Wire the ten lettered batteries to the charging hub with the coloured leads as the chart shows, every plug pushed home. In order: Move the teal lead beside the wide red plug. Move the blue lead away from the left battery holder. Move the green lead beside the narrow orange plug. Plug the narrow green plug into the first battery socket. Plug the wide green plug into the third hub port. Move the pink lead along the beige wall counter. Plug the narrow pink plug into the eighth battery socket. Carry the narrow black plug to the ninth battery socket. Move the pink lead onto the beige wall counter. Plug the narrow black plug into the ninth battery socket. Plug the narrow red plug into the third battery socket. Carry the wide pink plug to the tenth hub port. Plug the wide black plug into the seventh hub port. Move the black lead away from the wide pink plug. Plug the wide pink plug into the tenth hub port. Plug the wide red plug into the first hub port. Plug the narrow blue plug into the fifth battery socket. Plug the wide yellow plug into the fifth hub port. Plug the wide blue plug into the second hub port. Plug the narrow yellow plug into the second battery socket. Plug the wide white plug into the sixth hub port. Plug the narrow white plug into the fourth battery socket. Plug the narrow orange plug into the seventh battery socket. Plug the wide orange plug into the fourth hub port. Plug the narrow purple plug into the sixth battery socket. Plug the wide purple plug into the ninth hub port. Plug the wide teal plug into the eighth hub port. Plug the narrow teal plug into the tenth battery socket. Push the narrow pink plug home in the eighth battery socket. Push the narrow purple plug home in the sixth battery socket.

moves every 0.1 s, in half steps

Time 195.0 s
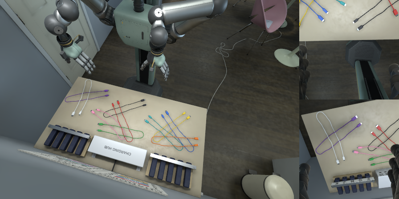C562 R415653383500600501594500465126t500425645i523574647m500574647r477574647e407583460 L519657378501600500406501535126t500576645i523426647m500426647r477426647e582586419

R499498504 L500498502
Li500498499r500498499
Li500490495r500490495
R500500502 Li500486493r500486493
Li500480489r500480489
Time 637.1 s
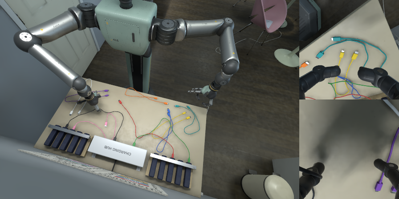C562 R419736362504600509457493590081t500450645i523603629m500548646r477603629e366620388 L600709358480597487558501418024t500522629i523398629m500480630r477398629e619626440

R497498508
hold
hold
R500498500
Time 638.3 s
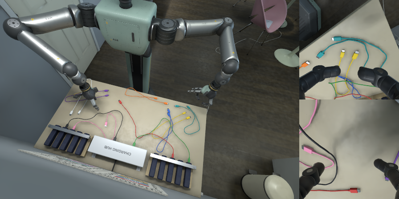C562 R421722358516597481460524589081t500450645i523603629m500548646r477603629e353615402 L600709359480597486558500418024t500522629i523398629m500480630r477398629e619626440

R505472493498500498500e501482504
R505478497
R500488500
hold
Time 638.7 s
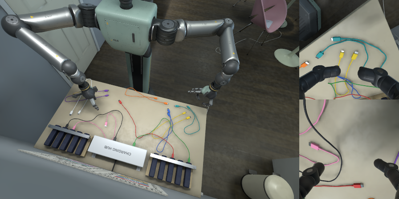C562 R422718357517597481460524589081t500450645i523603629m500548646r477603629e353612403 L600709358480597487558501418024t500522629i523398629m500480630r477398629e619626440

hold
hold
hold
hold
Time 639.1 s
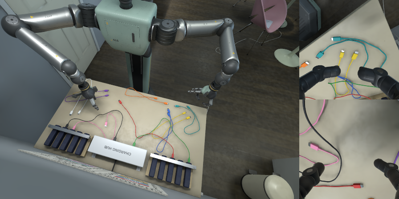C562 R422719357517597481460524589081t500450645i523603629m500548646r477603629e353612403 L600709358480597487558501418024t500522629i523398629m500480630r477398629e619626440

hold
R500500502
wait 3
R507496491500510498500t500503500m500496500
R513496480505522497500t500507497m500492496
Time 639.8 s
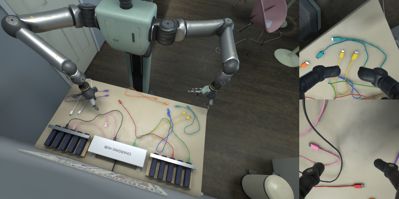C562 R423718356517597481463524590081t500450645i523603629m500548646r477603629e354612402 L600709358480597487558501418024t500522629i523398629m500480630r477398629e619626440

R518496472507536495500t500510493m500489492
R519496469509550493500t500510490m500489487
R519496471510558489500t500509489m500490488
R516496476508558489500t500509489m500490491
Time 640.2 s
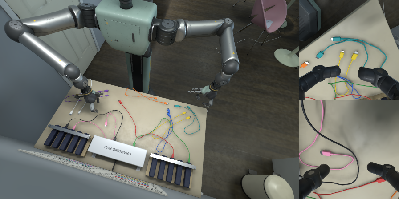C562 R427718349515597482498518598055t500461636i523603629m500534635r477603629e358614396 L600709358480597487558501418024t500522629i523398629m500480630r477398629e619626440

R514498478506556489500t500509492m500490496
R514500478506558487500m500490499e512510486
R513500480504556486500t500504499m500495500
R513500480502558486500t500503501m500495500
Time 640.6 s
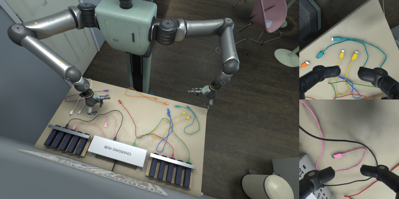C562 R430718343516597480541512590035t500470628i523603629m500523631r477603629e361616393 L600709358480597487558501418024t500522629i523398629m500480630r477398629e619626440

R513502480500558486500t500504501
R513502480498558486500t500505501
R513504480496556485500t500506501
R514506478496556485500t500504499i500498502m500496498r500499501e514518486
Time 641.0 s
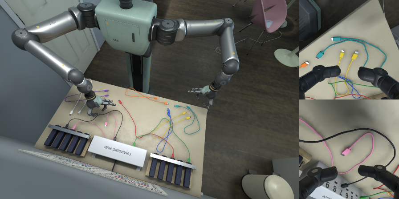C562 R433719338516595472577506563028t500475629i523603629m500521631r477603629e362621392 L600709358480597487558501418024t500522629i523398629m500480630r477398629e619626440

R516508478494558487500t500501500i500499501m500499500r500500501e521516481
R518510478492558487500
R518518476492558487500t500503499i500498502m500495498r500497502
R514526476492554489500t500502500i500501499m500501500r500499500
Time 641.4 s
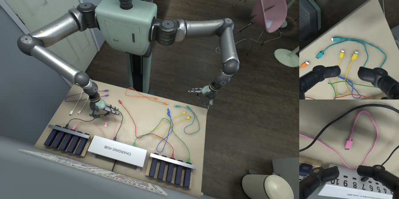C562 R437722332510592462597499524025t500476629i523602630m500519630r477601631e367626387 L600709358480597487558501418024t500522629i523398629m500480630r477398629e619627440

R509538483493536495500r500502498
R505544493496514497500i500501499r500504496
R502540500498504500500m500502501r500504496
R498530502i500502498r500504496e507514495
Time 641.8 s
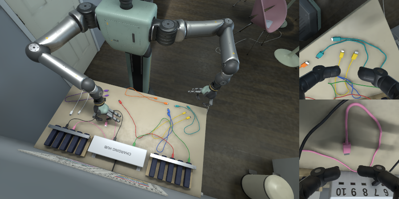C562 R439731329506591458600497507024t500478629i523601631m500520630r477599633e371634385 L600709358480597487558501418024t500522629i523398629m500480630r477398629e619627440

R499516504r500504496
Rr500504496
hold
R498498502
R498500502
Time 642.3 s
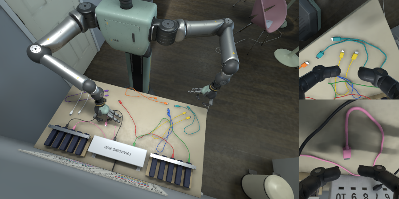C562 R439733330505591458600497507024t500478629i523601631m500520631r477598633e371634384 L600709358480597487558501418024t500522629i523398629m500480630r477398629e619626440

R498512500r500504496
R500528500500502498500
R500538500
R498538502r500507494
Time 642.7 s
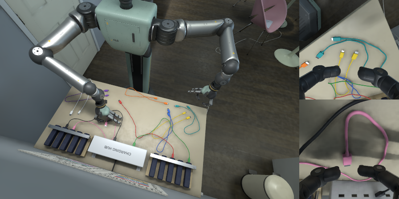C562 R439738329506591458600496506024t500478629i523601631m500520631r477598633e372638384 L600709358480597487558501418024t500522629i523398629m500480630r477398629e619626440

R498528502
R500516502r500504496
R500506502
Ri500502498
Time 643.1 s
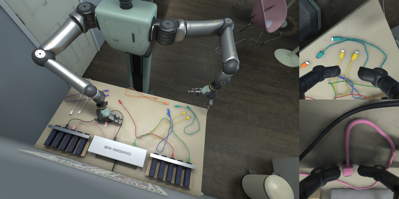C562 R439743329506591458600496506024t500478629i523601631m500520631r477601631e372641385 L600709358480597487558501418024t500522629i523398629m500480630r477398629e619626440

R497500504r500503497
Ri500502498r500504496
Rr500504496
Ri500503497r500504496
